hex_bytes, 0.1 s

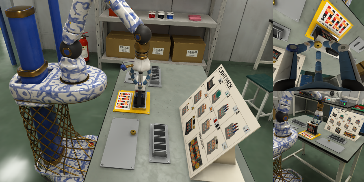R 38 508 886, 1 99 11, 4 -11 99, 31, tips 0 -24 147, 20 12 146, -20 12 147. Base. Camera 658, 2 53 85, 100 -4 0

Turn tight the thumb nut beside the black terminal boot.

8018047F87F67ED632C78800800800800800800800800800800800800
